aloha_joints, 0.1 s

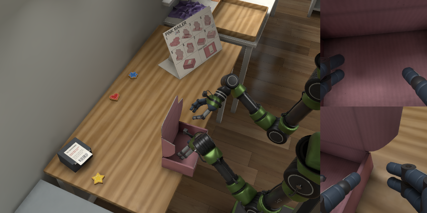R joints 12 6 117 65 -104 61, 574 -160 903, 67 37 -65, 46 -89 -3, 35, tips 0 -27 146, 12 26 146, -12 26 147. L joints -19 6 116 32 -86 98, 553 18 838, 51 -3 -86, -13 -99 -4, 79, tips 0 49 145, 12 -47 146, -12 -48 147. Torso joints 516. Base. Camera 291 892 2156, 27 -61 -75, -91 -41 0
[-0.329, 0.101, 2.018, 0.555, -1.497, 1.705, 0.63, 0.000, 0.049, 0.145, 0.012, -0.047, 0.146, -0.012, -0.048, 0.147, 0.216, 0.109, 2.047, 1.129, -1.812, 1.062, 0.28, 0.000, -0.027, 0.146, 0.012, 0.026, 0.146, -0.012, 0.026, 0.147, 0.516, 0.000, 0.000, 0.000]

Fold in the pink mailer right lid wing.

[-0.326, 0.110, 1.903, 0.565, -1.439, 1.669, 0.63, 0.000, 0.049, 0.145, 0.012, -0.047, 0.147, -0.012, -0.048, 0.147, 0.300, 0.177, 1.906, 1.147, -1.893, 0.670, 0.28, 0.000, -0.027, 0.146, 0.012, 0.026, 0.147, -0.012, 0.026, 0.147, 0.516, 0.000, 0.000, 0.000]
